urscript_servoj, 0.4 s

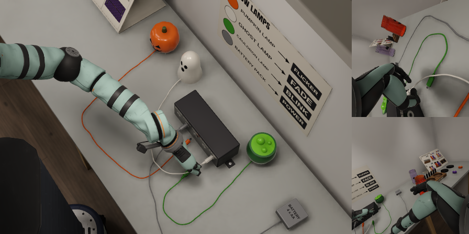R joints -20 35 15 130 85 -54 61, 361 -287 265, 32 85 -42, 93 -38 -5, 81, tips 13 -10 103, 18 89 104, 3 90 105. L joints 42 26 -52 70 49 -45 -3, 556 103 53, 30 20 -93, -55 84 0, 9, tips 15 -24 91, 14 -54 92, 5 -37 59. Torso joints 371. Base. Camera 465 -462 1641, 3 41 -91, 100 -10 -1
servoj([-0.3497, 0.6113, 0.2654, 2.2604, 1.4799, -0.9417, 1.0689]) # right
rq_move(0) # right
set_thumb([0.013, -0.010, 0.103]) # right
set_index([0.018, 0.089, 0.104]) # right
set_middle([0.003, 0.090, 0.105]) # right
servoj([0.7260, 0.4592, -0.9138, 1.2178, 0.8509, -0.7917, -0.0608]) # left
rq_move(226) # left
set_thumb([0.015, -0.024, 0.091]) # left
set_index([0.014, -0.054, 0.092]) # left
set_middle([0.005, -0.037, 0.059]) # left
set_torso([0.371])
set_base([0.000, 0.000, 0.0000])

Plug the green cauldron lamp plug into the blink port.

servoj([-0.3463, 0.6114, 0.2636, 2.2574, 1.4776, -0.9425, 1.0705]) # right
servoj([0.5953, 0.4721, -0.8575, 1.4170, 0.6375, -0.9421, 0.1980]) # left
rq_move(228) # left
set_thumb([0.015, -0.025, 0.090]) # left
set_index([0.014, -0.055, 0.092]) # left
set_middle([0.005, -0.037, 0.062]) # left
set_base([0.000, 0.000, -0.0001])
